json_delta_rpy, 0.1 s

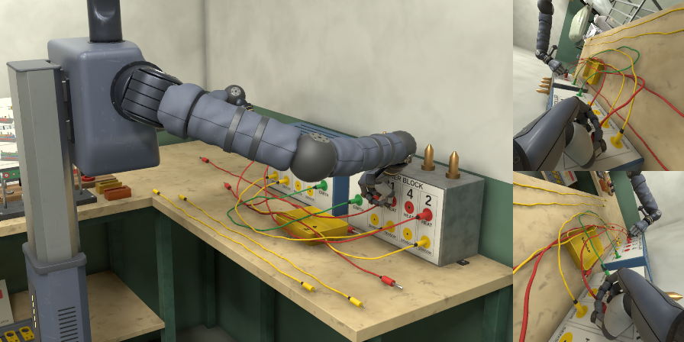R 644 -228 962, 43 7 -90, -22 98 -3, 0, tips 18 38 106, 19 52 108, 6 44 66, -10 42 59, -22 41 54. L 610 286 962, 44 -8 -89, 20 98 2, 0, tips 18 -39 106, 19 -51 108, 7 -44 71, -10 -41 63, -22 -39 57. Base. Camera -402 -1475 1542, 46 84 -29, 87 -49 0

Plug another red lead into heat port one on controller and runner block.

{"right": {"position": {"x": -3.1, "y": -0.2, "z": 0.1}}, "left": {"position": {"x": -3.0, "y": -0.1, "z": 0.6}}, "base": {"forward": 0.5, "left": 0.0, "turn_left": 0.0}}
